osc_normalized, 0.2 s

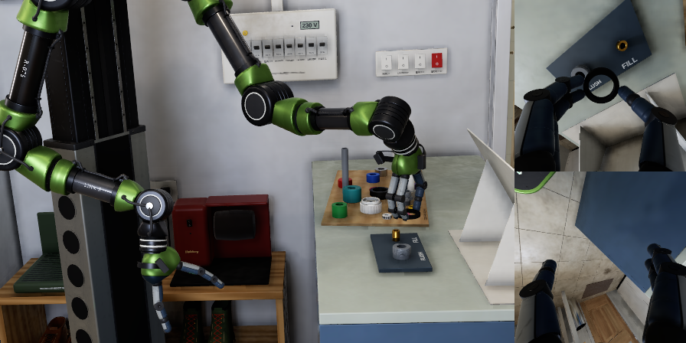R 295 -146 834, 47 28 -83, 42 76 50, 126, tips 0 -75 146, 12 74 147, -12 74 147. L 647 226 993, 0 1 -100, 17 99 1, 48, tips 0 35 145, 12 -31 147, -12 -30 147. Base. Camera 1244 -1194 1500, -56 79 -26, 82 57 -5

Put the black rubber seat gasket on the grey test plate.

[0.000, 0.000, 0.000, 0.000, 0.000, 0.000, -1.00, 0.000, 0.000, 0.000, 0.000, 0.000, 0.000, 0.000, 0.000, 0.000, 0.110, -0.148, -0.109, 0.000, 0.000, 0.000, 0.28, 0.000, 0.000, 0.000, 0.000, 0.000, 0.000, 0.000, 0.000, 0.000, 0.000, 0.000, 0.000]
